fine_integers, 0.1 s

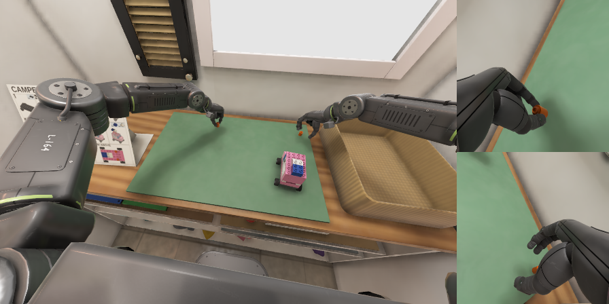R 622 -231 104, -1 1 -100, 81 59 0, 44, tips 13 11 104, 20 67 105, 6 68 105, -8 34 55, -18 33 48. L 651 138 80, 1 0 -100, -82 57 -1, 4, tips 12 -26 104, 13 -49 105, 5 -37 58, -8 -34 52, -17 -33 47. Base. Head 8 51. Camera 130 11 539, 62 9 -78, 15 -99 0
62232,-23106,10440,-14228,-27903,-49,4414,1286,1058,10404,1997,6700,10496,568,6762,10533,-805,3411,5543,-1833,3294,4846,65094,13774,7995,-14481,27772,-27,415,1249,-2629,10429,1320,-4933,10511,511,-3674,5836,-804,-3357,5195,-1715,-3298,4720,0,0,0,1481,8949

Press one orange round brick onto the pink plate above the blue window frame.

67505,-24762,7849,-17583,-26059,-44,4398,1297,979,10402,1994,6759,10497,571,6756,10537,-805,3414,5559,-1734,3299,5003,61684,7599,9869,-11142,29381,26,0,1356,-3976,10031,1494,-3723,10069,510,-3670,5574,-813,-3364,5108,-1683,-3297,4555,0,2,0,1463,8947
